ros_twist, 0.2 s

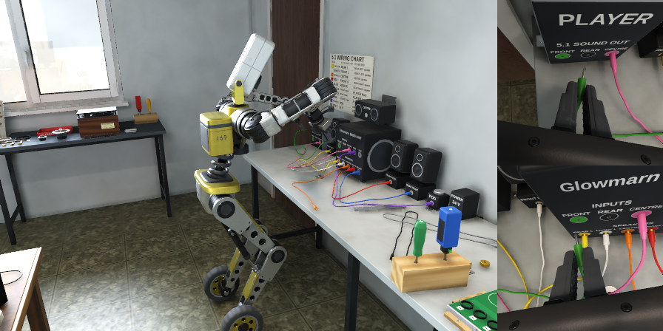R 497 -27 178, 57 8 -82, 13 -99 0, 9. L 591 421 121, 54 -18 -82, -31 -95 0, 9. Base. Camera -500 -1647 698, 31 89 -33, 94 -34 -4

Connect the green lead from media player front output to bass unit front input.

right_twist: {linear: {x: 0.021, y: 0.011, z: -0.077}, angular: {x: -0.04, y: -0.01, z: -0.34}}
right_gripper: {position: 0.000}
left_twist: {linear: {x: 0.042, y: 0.029, z: -0.156}, angular: {x: -0.01, y: 0.00, z: 0.72}}
left_gripper: {position: 0.000}
cmd_vel: {linear: {x: 0.000, y: 0.000}, angular: {z: 0.00}}
